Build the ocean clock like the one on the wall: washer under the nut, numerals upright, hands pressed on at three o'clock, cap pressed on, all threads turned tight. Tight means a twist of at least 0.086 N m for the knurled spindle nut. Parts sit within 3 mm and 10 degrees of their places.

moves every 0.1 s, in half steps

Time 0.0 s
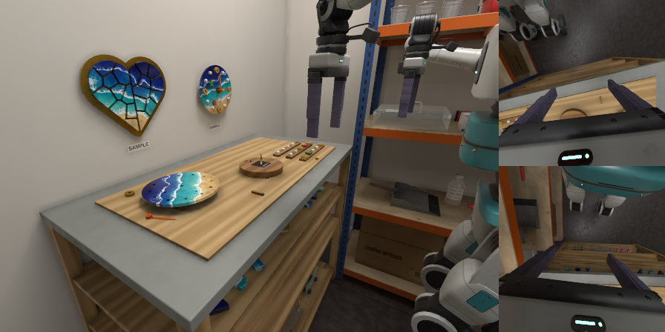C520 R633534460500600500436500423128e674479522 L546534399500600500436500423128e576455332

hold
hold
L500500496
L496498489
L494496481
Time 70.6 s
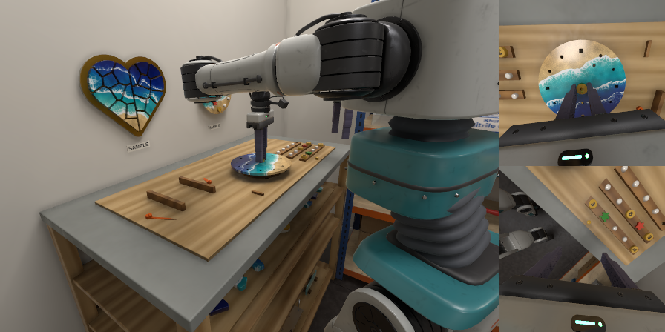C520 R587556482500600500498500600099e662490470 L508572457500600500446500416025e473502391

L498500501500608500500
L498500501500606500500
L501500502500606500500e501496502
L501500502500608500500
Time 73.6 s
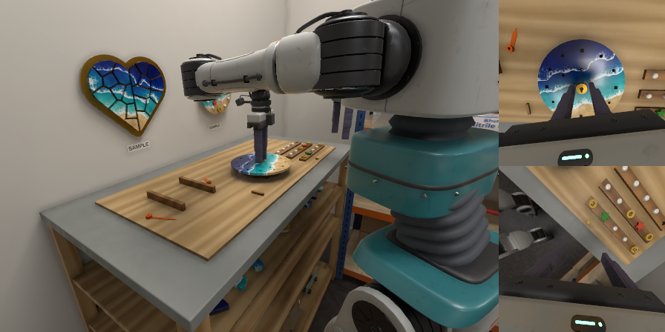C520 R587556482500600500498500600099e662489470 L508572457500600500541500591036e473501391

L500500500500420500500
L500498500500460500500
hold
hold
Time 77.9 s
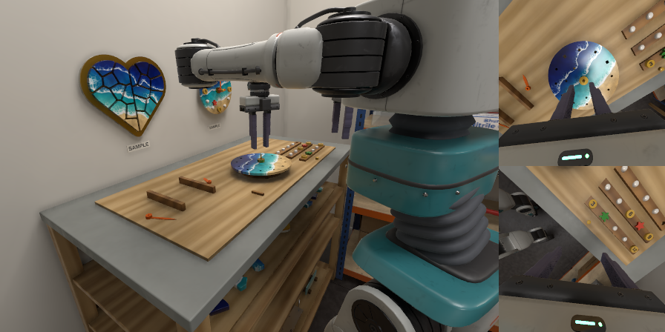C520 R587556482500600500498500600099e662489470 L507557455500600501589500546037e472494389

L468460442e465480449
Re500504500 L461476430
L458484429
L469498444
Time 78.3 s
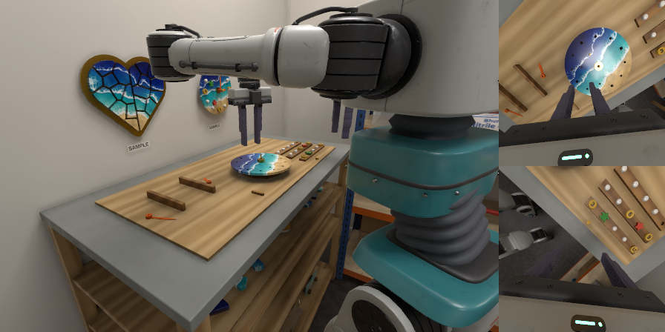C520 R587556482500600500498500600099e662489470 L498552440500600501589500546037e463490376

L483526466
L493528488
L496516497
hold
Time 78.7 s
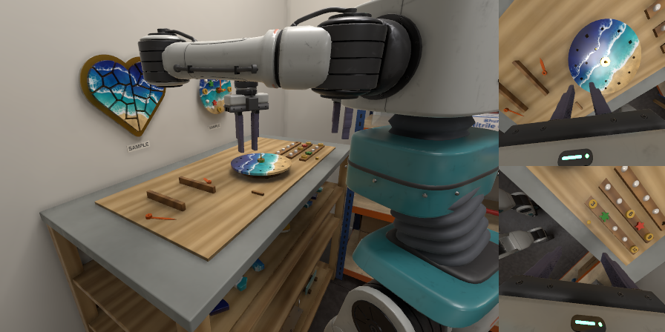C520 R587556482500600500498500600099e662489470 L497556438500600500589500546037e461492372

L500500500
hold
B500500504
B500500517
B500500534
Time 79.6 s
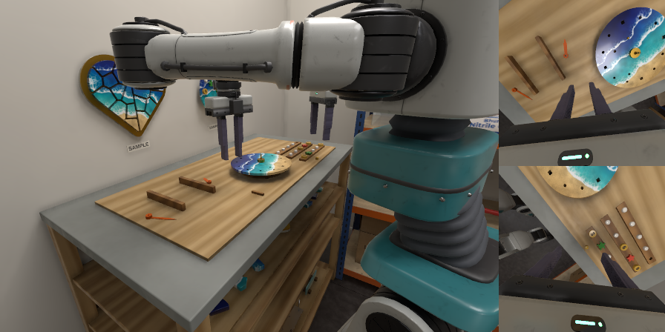C520 R563556479500600500479500598099e639489482 L483556418500600500579500562037e460492347

B500500559
B500500548
L501500502 B500500534
R503500501 B500500517
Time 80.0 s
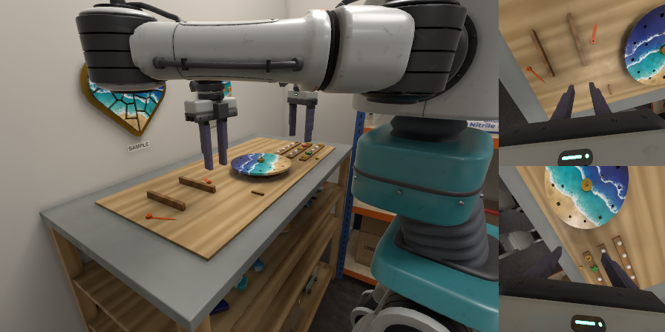C520 R545556474500600500465500594099e619489487 L475556401500600500569500573037e463492327

L502500503
hold
R501500502
hold
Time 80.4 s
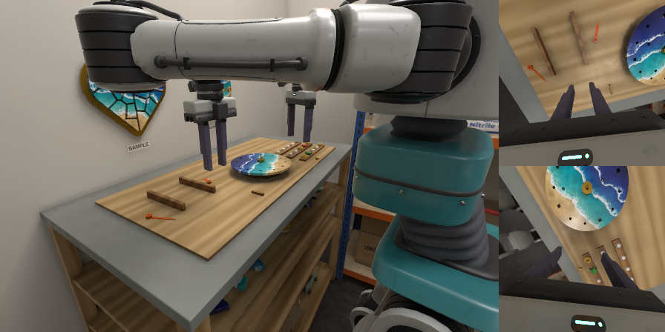C520 R545556474500600500464500593099e619489488 L475556401500600500568500573037e463492327

hold
hold
R516506525
R535512551500502500460
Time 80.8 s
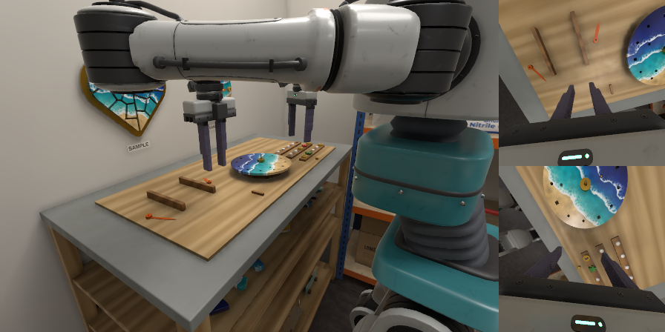C520 R547557477500600500464500593099e621490488 L475556401500600500568500573037e463492327

R552518572500502500460
R557520582500502500460
R559520586500502500460
R559520589502502499462
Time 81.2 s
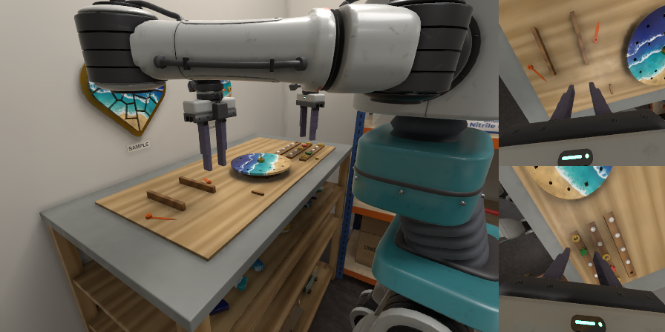C520 R560561495499600499466500594059e633492487 L475556401500600500568500573037e463492327

R560520588
R559520586
R559520586500502500500e529498491
R559520586e520498496
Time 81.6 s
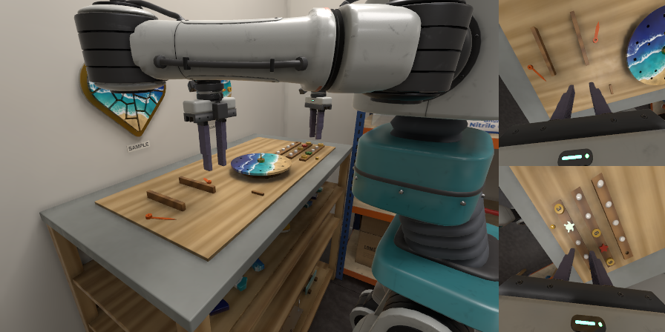C520 R573566514500600499467501594036e642494485 L475556401500600500568500573037e463492327

R558522587502502499500
R555528582
R538538556
R518544529
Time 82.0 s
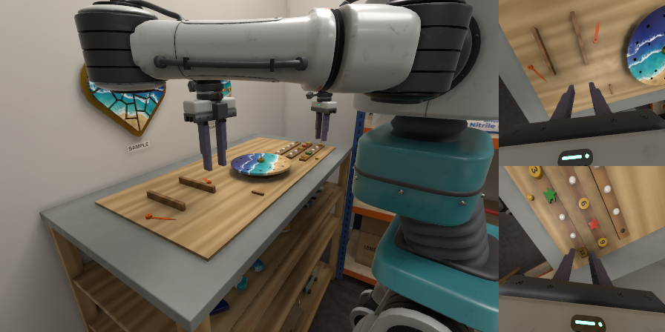C520 R583573528500600499467501595036e644496485 L475556401500600500568500573037e463492327

R505530509
hold
R500500500
hold
R500502500
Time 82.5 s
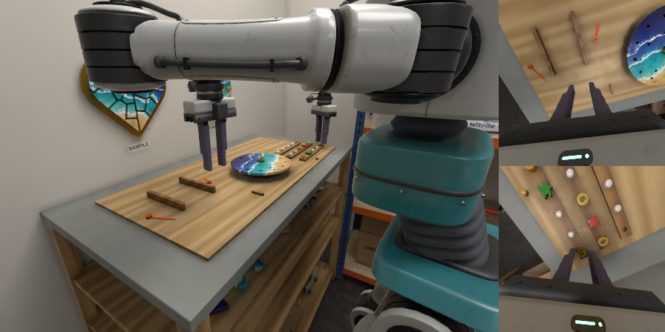C520 R584576529500600500467500595036e643497485 L475556401500600500568500573037e463492327

R499512498
R499522498501502502500
R499516498
R502506499500500500500
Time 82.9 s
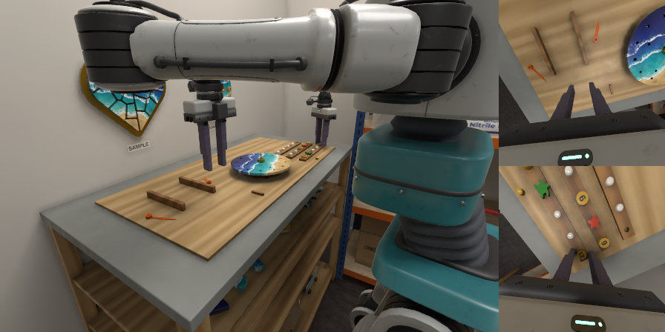C520 R583579529499600500468500595036e643498485 L475556401500600500568500573037e463492327

hold
R499500498500500500464
hold
R500500500
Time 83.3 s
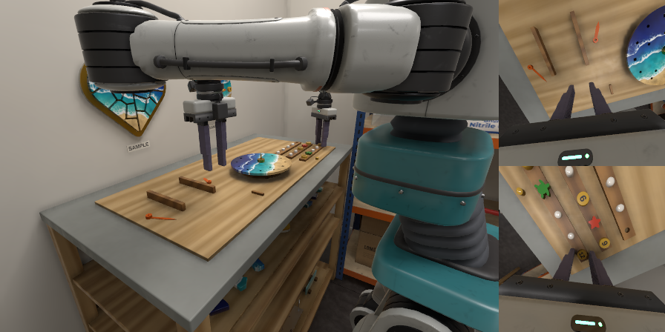C520 R583579528500600500468500595036e643498485 L475556401500600500568500573037e463492327

hold
hold
hold
R500498500
R500482500
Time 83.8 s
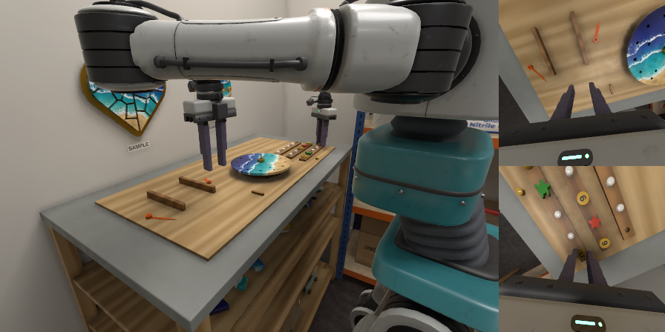C520 R583579528500600500468500595023e643498485 L475556401500600500568500573037e463492327

R496464497
R480450488
R461446476
R436464460
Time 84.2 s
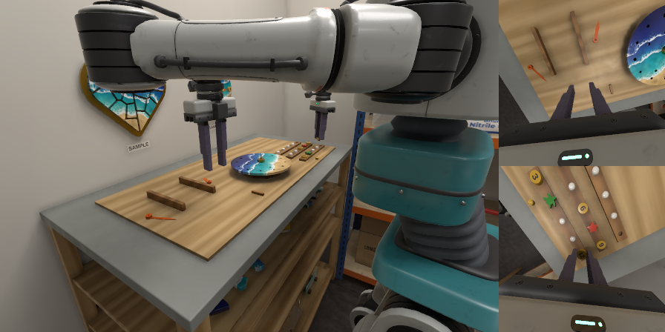C520 R579569526499600500468499595023e643495485 L475556401500600500568500573037e463492327

R421486448
R411496442
R411496442e439492509 Le501500502
R413496443
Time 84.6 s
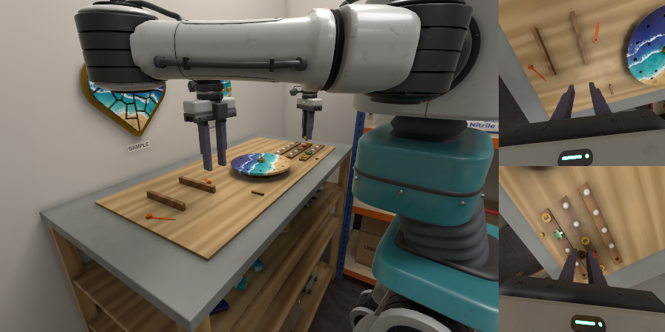C520 R563567516500600500468500595023e631494487 L475556401500600500568500573037e463492327

R413494443
R413496443
R412496444
R412496444
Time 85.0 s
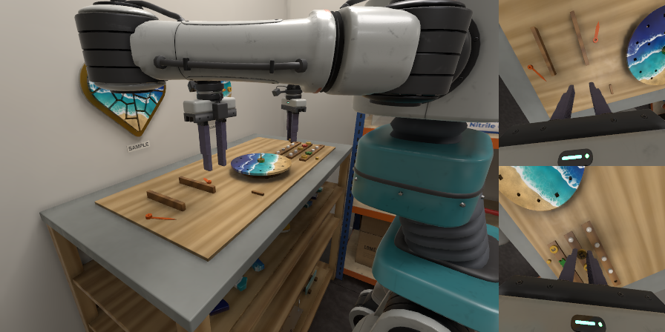C520 R542566502500600500468500595023e615494488 L475556401500600500568500573037e463492327

R413496443
R413496443
R412496444
R412496444
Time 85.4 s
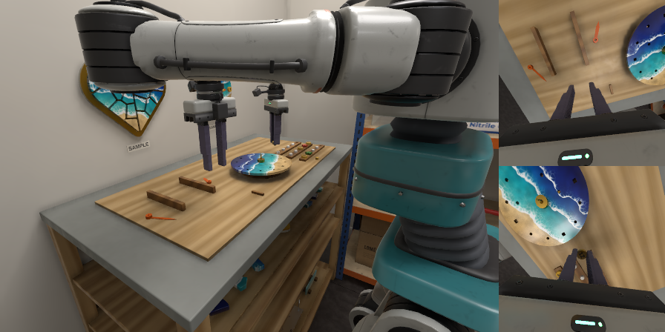C520 R522565490500600500468500595023e597494484 L475556401500600500568500573037e463492327

R413496443
R413494443501498502500
R412496444
R413498446
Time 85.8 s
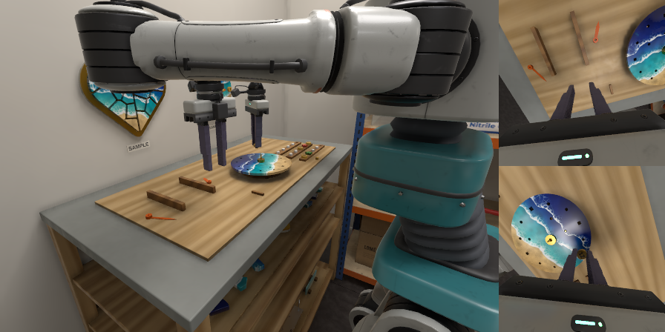C520 R506564479500600500467500595023e578494474 L475556401500600500568500573037e463492327

R418504447
R443520463
R470536483
R491528496
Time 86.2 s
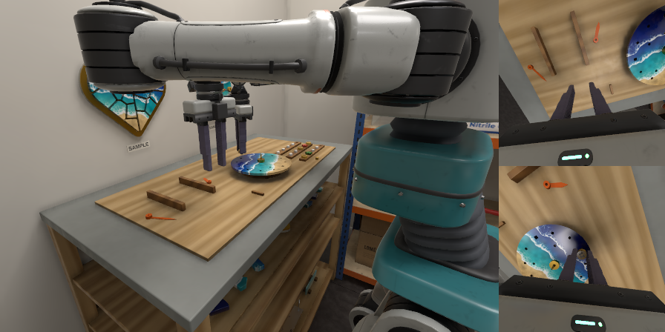C520 R491567470500600500467500594023e565497463 L475556401500600500568500573037e463492327

R497512499
hold
hold
hold
